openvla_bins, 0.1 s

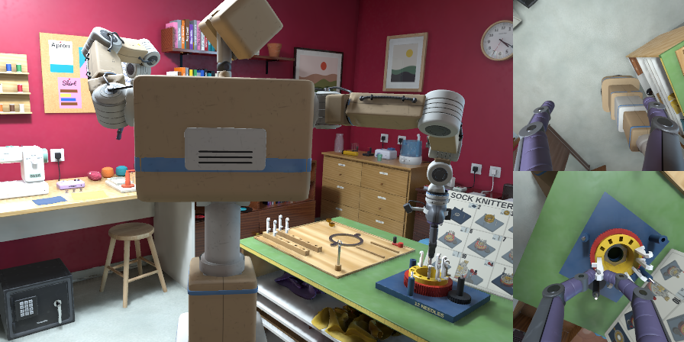R 507 234 1225, -1 98 21, 38 -19 91, 7, tips 0 -11 146, 0 13 146. L -421 -125 1527, -3 98 19, 99 0 12, 126, tips 0 75 146, 0 -74 147. Base. Camera 1380, 2 -98 -19

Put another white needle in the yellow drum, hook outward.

128 128 128 128 128 128 0 128 128 128 128 128 128 128 128 128 128 128 128 255 128 128 128 128 128 128 128 128 128
